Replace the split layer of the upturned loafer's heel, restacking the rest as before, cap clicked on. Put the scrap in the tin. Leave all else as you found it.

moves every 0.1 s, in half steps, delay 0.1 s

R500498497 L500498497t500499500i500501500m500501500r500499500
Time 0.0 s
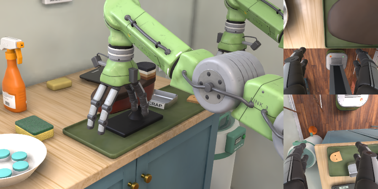C522 R566606551500600500433500426126t518426647i518574647m482574647r482426647e608558487 L484606470500600500567500574126t518574647i518426647m482426647r482574647e534559413

R498496497500494500500t500506500i500494500m500494500r500506500 L504490499t500494500i500506500m500506500r500494500
R494490495500486500500t500512500i500489500m500489500r500511500 L509478506t500488500i500512500m500512500r500488500
R483482491500472500500t500511500i500489500m500489500r500511500 L518456514t500489500i500511500m500511500r500489500
R470472487500456500500t500509499i500490499m500490499r500510499 L527432522t500491500i500511500m500511500r500489500
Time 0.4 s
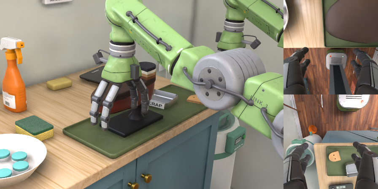C522 R565605551500600500439500421114t518435647i518565647m482565647r482435647e607557487 L486603471500600500567500574113t518565647i518435647m482435647r482565647e534557413

R463464485500444500500t500506500i500489500m500489500r500511500 L538420536t500494500i500511500m500511500r500489500
R461462485500438500500t500505500i500489500m500489500r500511500 L545420552t500495500i500511500m500511500r500489500
R458460484501436502500t500505500i500488500m500488500r500512500 L547434568500502500500t500495500i500511500m500511500r500489500
R458460484501436502500t500507500i500489500m500489500r500511500 L548452582t500493500i500511500m500511500r500489500
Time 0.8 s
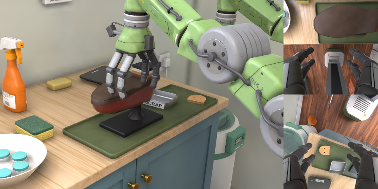C522 R557597548500600500476500403092t518444647i518552647m482552647r482448647e603554488 L494587480500600500567500574092t518556647i518448647m482448647r482551647e536547418

R457460483500436500500t500508500i500496500m500496500r500504500 L548468589t500492500i500509500m500509500r500491500
R457460483500436500500t500508500i500496500m500496500r500504500 L547478595502502499500t500492500i500504500m500504500r500496500
R458458484500436500500t500508500i500497500m500497500r500503500 L545486592503504500500t500492500i500503500m500503500r500497500
R458460482500436500500t500502500i500490499m500490499r500510499 L542486588t500499500i500507499m500507499r500493499
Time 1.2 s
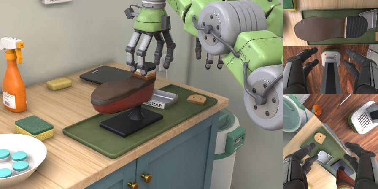C522 R548589546500600500524500403075t518453647i518544647m482544647r482456647e597550489 L503581500500600499568501573073t518546647i518458647m482458647r482542647e537539432

R461460482500438500500t500516498i500470494m500470494r500530494 L536490570503502500500t500485498i500528494m500528494r500472494
R462462484500442500500t500501500i500501500m500501500r500499500 L524492547t500499500i500499500m500499500r500501500
R469470486500454500500t500499500 L511496521t500499500i500492501m500492501r500508501
R479478489501468502500 L504498505
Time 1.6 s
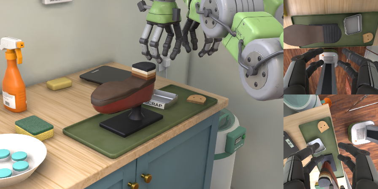C522 R539581543500600500563500423054t518461646i518531646m482531646r482469646e591545490 L510579514500600499569501572054t518539647i518469646m482469646r482531646e538535444

R488488491501482502500
hold
hold
R503498498
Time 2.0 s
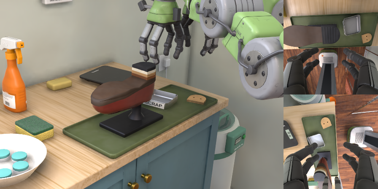C522 R537579542500600500572500431067t518458647i518542647m482542647r482458647e589543491 L510579514500600500569500572065t518541647i518460646m482460646r482540646e538535444

hold
hold
L500496493
hold
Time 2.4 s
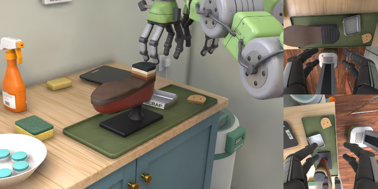C522 R537579542500600500572500430068t518458647i518542647m482542647r482458647e589543491 L510579515500600500569500572065t518541647i518460646m482460646r482540646e538535444

hold
L501500494
hold
B501499501
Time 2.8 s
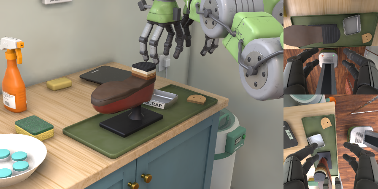C522 R537579542500600500572500430068t518458647i518542647m482542647r482458647e589543491 L510579514500600500569500572065t518541647i518460646m482460646r482540646e538535444

B506491506
B514478515
B520468521
R503506513497500500500 B521467522
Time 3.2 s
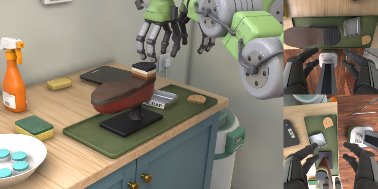C522 R533578544500600501574501432068t518458647i518542647m482542647r482458647e588543495 L508578516500600501567499574065t518541647i518460646m482460646r482540646e538535447

B516474516
hold
hold
hold
